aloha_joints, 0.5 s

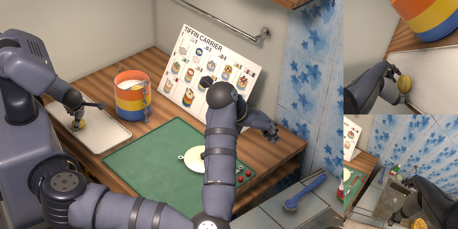R joints 84 46 -53 104 -117 99 -134, 569 -227 392, 0 0 -100, 100 0 0, 96, tips 15 -12 123, 21 106 124, 4 106 125, -13 107 122, -28 104 102. L joints 41 89 -86 123 25 -78 116, 317 500 32, -14 11 -98, -50 -87 -2, 39, tips 15 -10 124, 15 -84 125, 6 -44 74, -10 -40 66, -21 -39 59. Torso joints 712. Base. Camera -93 -1064 1332, 36 69 -63, 88 -47 -1
[0.722, 1.546, -1.502, 2.148, 0.442, -1.356, 2.017, 0.41, 0.015, -0.010, 0.124, 0.015, -0.084, 0.125, 0.006, -0.044, 0.074, -0.010, -0.040, 0.066, -0.021, -0.039, 0.059, 1.469, 0.810, -0.929, 1.822, -2.036, 1.731, -2.332, 1.00, 0.015, -0.012, 0.123, 0.021, 0.106, 0.124, 0.004, 0.106, 0.125, -0.013, 0.107, 0.122, -0.028, 0.104, 0.102, 0.712, 0.000, 0.000, 0.000]

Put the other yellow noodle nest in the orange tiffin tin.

[0.712, 1.532, -1.508, 2.133, 0.429, -1.349, 2.030, 0.33, 0.015, -0.015, 0.124, 0.015, -0.079, 0.125, 0.006, -0.044, 0.074, -0.010, -0.041, 0.065, -0.021, -0.039, 0.059, 1.469, 0.810, -0.929, 1.822, -2.036, 1.731, -2.332, 1.00, 0.015, -0.012, 0.123, 0.021, 0.106, 0.124, 0.004, 0.106, 0.125, -0.013, 0.107, 0.122, -0.028, 0.104, 0.102, 0.712, 0.000, 0.000, 0.000]
